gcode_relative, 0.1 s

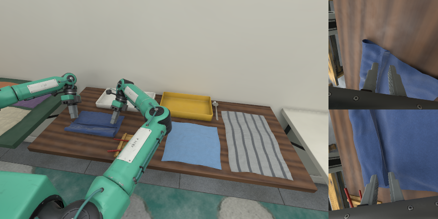R 646 -111 42, -52 28 -80, 83 -6 -56, 20. L 661 124 42, -56 -22 -80, 83 -6 -56, 20. Base. Camera -41 -431 698, 78 4 -62, 8 -100 4

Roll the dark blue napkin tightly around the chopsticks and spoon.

T1 G91 G1 X0.4 Y1.6 Z4.6 A0.8 B-2.6 C-0.2 S55.3
T2 G91 G1 X0.8 Y-1.3 Z5.1 A-0.5 B-2.6 C0.4 S55.3
